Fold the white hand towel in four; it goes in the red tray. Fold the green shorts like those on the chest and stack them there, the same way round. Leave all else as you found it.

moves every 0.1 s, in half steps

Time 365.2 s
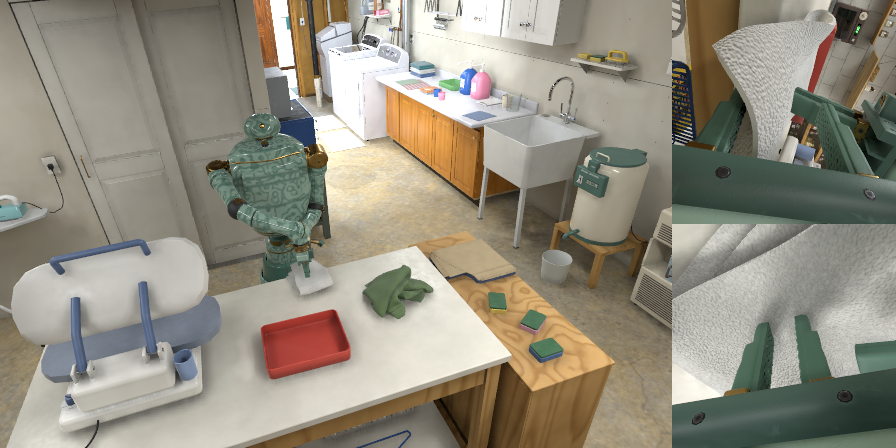C531 R443782625509599492496508600020e373713658 L444785641521526406505403475060e448776763

R499502504
R496502512
R495502518
R495504518
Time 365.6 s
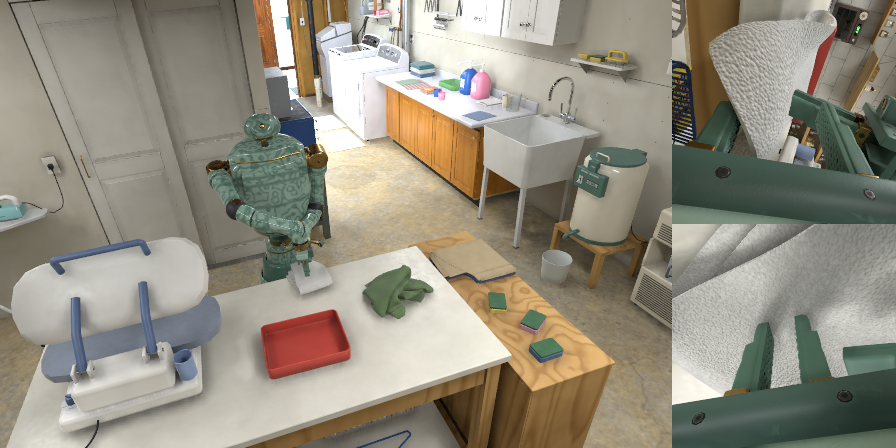C531 R443782627509599492496509600020e372713657 L444785641520526406505403475060e448776763

R496504514
hold
R499502506
hold
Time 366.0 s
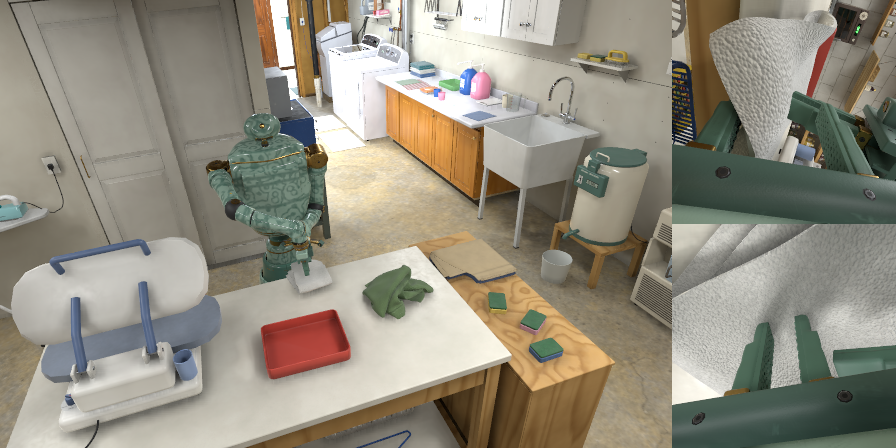C531 R442783629509599492496509600020e371713657 L444785641520526406505403475060e448776763

hold
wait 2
L500502500500500500465
L500504498
L501504496500502502500
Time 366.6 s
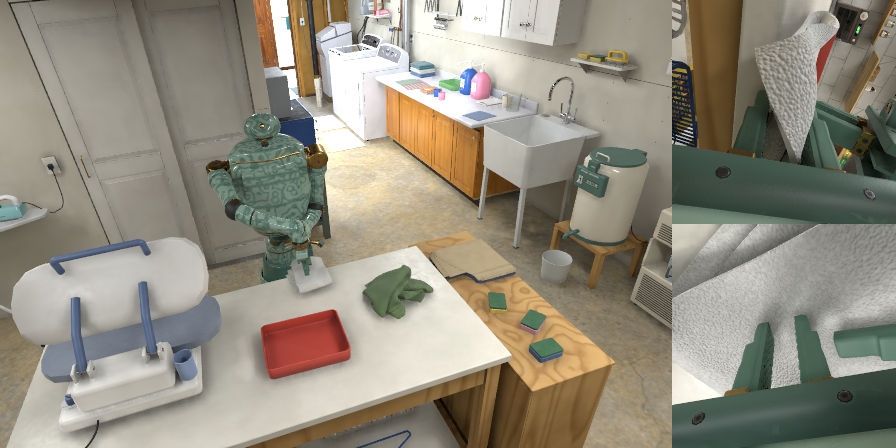C531 R442782629509599492496509600020e371713657 L444786641520526406505403474025e448776763

L501502496
L500502498
hold
hold
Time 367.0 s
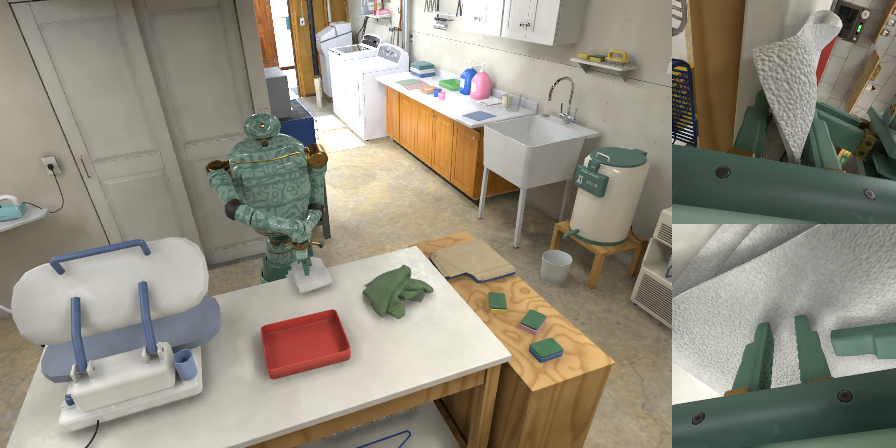C531 R442783629509599492496509600020e371713657 L444786641519526405506403474025e448776763

hold
hold
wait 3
L500500500500500500475
L502500498
